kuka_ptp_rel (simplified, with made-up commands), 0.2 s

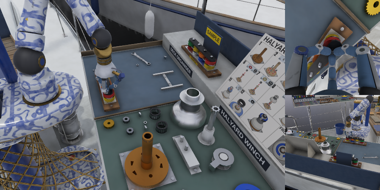R joints -57 34 -84 140 49 47 115, 334 -73 937, 0 0 -100, -100 -2 0, 8, tips 0 -12 131, 10 6 131, -11 5 131. Torso joints 551. Base. Camera 178 -838 1577, 29 69 -66, 92 -38 1

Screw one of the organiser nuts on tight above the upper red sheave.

PTP_REL {A1 0.39, A2 -1.82, A3 1.07, A4 0.05, A5 -1.78, A6 -1.44, A7 -5.61}
GRIP(9.9)
SET_thumb({thumb_x 0.0, thumb_y -4.1, thumb_z 2.0})
SET_index({index_x 4.0, index_y 3.9, index_z 1.9})
SET_middle({middle_x -5.1, middle_y 2.9, middle_z 2.9})
